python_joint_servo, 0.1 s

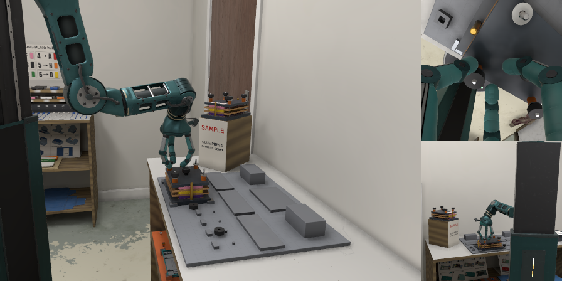R joints -40 4 94 39 -89 103, 290 273 98, 0 0 -100, 50 -86 0, 34, tips 0 -28 154, 21 12 152, -21 12 153. Torso joints 832. Base. Camera 567 -718 425, -16 96 -24, 98 17 3
arm.servo_j([-0.706, 0.072, 1.634, 0.689, -1.559, 1.795])
arm.gripper.move(0.034)
arm.move_thumb(0.000, -0.028, 0.154)
arm.move_index(0.021, 0.012, 0.152)
arm.move_middle(-0.021, 0.012, 0.153)
torso.move(0.832)
base.move(0.000, 0.000, 0.000)

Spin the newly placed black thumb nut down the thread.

arm.servo_j([-0.743, 0.109, 1.591, 0.680, -1.531, 1.819])
arm.gripper.move(0.032)
arm.move_thumb(0.000, -0.024, 0.152)
arm.move_index(0.020, 0.012, 0.152)
